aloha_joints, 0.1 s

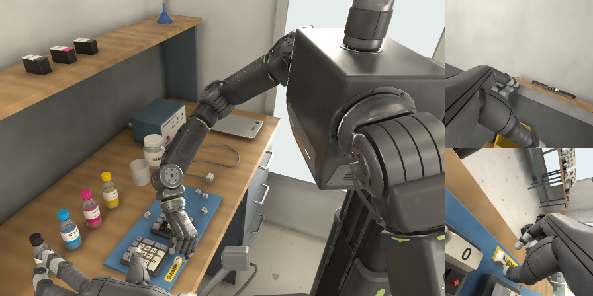R joints 46 32 -87 89 99 -45 -117, 386 -3 41, 31 39 -87, -79 62 0, 17, tips 12 19 105, 13 60 105, 5 37 62, -9 34 55, -18 33 50. L joints -17 37 31 133 82 -35 34, 446 283 423, 51 -82 -26, -82 -38 -42, 81, tips 13 10 103, 18 -89 104, 3 -89 105, -11 -90 102, -24 -88 86. Torso joints 847. Base. Camera 323 513 732, -7 -82 -57, -100 6 3
[-0.304, 0.645, 0.540, 2.327, 1.431, -0.608, 0.600, 1.00, 0.013, 0.010, 0.103, 0.018, -0.089, 0.104, 0.003, -0.089, 0.105, -0.011, -0.090, 0.102, -0.024, -0.088, 0.086, 0.801, 0.564, -1.511, 1.551, 1.722, -0.788, -2.037, 0.21, 0.012, 0.019, 0.105, 0.013, 0.060, 0.105, 0.005, 0.037, 0.062, -0.009, 0.034, 0.055, -0.018, 0.033, 0.050, 0.847, 0.000, 0.000, 0.000]

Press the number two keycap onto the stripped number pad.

[-0.305, 0.645, 0.540, 2.327, 1.431, -0.608, 0.600, 1.00, 0.013, 0.010, 0.103, 0.018, -0.089, 0.104, 0.003, -0.089, 0.105, -0.011, -0.090, 0.102, -0.024, -0.088, 0.086, 0.800, 0.564, -1.513, 1.550, 1.724, -0.785, -2.041, 0.22, 0.013, 0.018, 0.105, 0.013, 0.060, 0.106, 0.005, 0.037, 0.062, -0.009, 0.034, 0.055, -0.018, 0.033, 0.050, 0.847, 0.000, 0.000, 0.000]
